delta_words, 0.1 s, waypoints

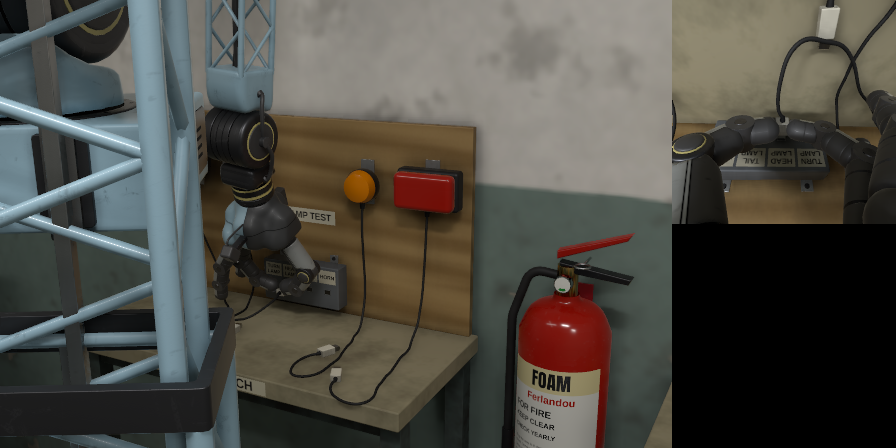R -100 452 1254, 14 94 32, -87 -4 49, 6, tips 0 -17 158, 30 95 176, 0 13 161, -30 95 176. Camera 501, -1 27 96, 100 2 0

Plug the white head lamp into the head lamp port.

R right 3 away 7 tipaway 0 close 6t500509495i500500500m500488494r500500500
